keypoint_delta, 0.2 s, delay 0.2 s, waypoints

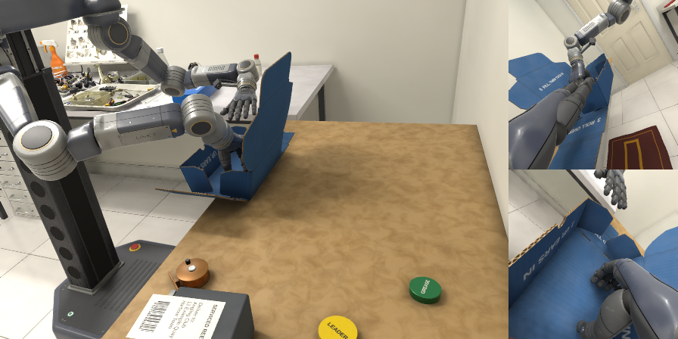R -90 469 871, 12 99 -3, 40 -2 92, 64, tips 14 6 123, 21 86 125, 4 85 125, -13 86 122, -27 88 109. L -97 452 1140, -6 87 -49, 8 49 87, 29, tips 56 -104 74, 27 -143 97, 4 -153 102, -18 -145 97, -40 -123 85. Base. Camera 1246, -6 46 88, 99 12 0

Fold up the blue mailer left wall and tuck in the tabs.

R499513498501500506497499498t501503501i500499501m500500500r500500500 L473517572497508530531516519t500500500i499501501r500501501l501501500 B500500500
